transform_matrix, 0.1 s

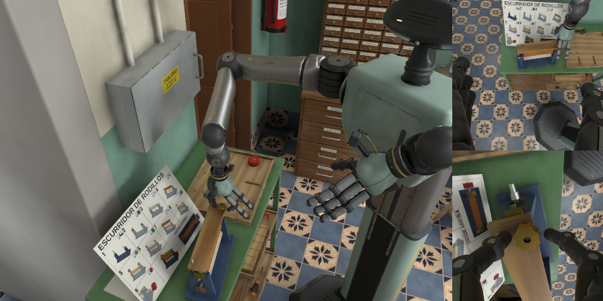R 456 -322 207, 0 0 -100, -58 81 1, 38, tips 0 -29 145, 23 101 130, 0 27 146, -23 102 130. L 415 89 622, 40 -62 -68, -85 -53 -2, 126, tips 0 76 145, 23 -74 147, 0 -74 147, -23 -74 147. Base. Camera 890 467 1195, -39 -67 -63, -85 53 -3
right matrix: -0.812 -0.583 -0.003 0.456 -0.583 0.812 0.005 -0.322 0.000 0.005 -1.000 0.207; gripper: 0.038; thumb: 0.000 -0.029 0.145; index: 0.023 0.101 0.130; middle: 0.000 0.027 0.146; ring: -0.023 0.102 0.130
left matrix: 0.348 -0.846 0.404 0.415 -0.580 -0.533 -0.616 0.089 0.736 -0.020 -0.676 0.622; gripper: 0.126; thumb: 0.000 0.076 0.145; index: 0.023 -0.074 0.147; middle: 0.000 -0.074 0.147; ring: -0.023 -0.074 0.147
base: 0.000 0.000 0.000

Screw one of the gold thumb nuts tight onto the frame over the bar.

right matrix: -0.473 -0.881 0.003 0.456 -0.881 0.473 0.005 -0.321 -0.006 0.000 -1.000 0.206; gripper: 0.039; thumb: 0.000 -0.028 0.145; index: 0.023 0.102 0.130; ring: -0.023 0.102 0.129
left matrix: 0.348 -0.846 0.405 0.415 -0.580 -0.533 -0.616 0.089 0.737 -0.021 -0.676 0.621
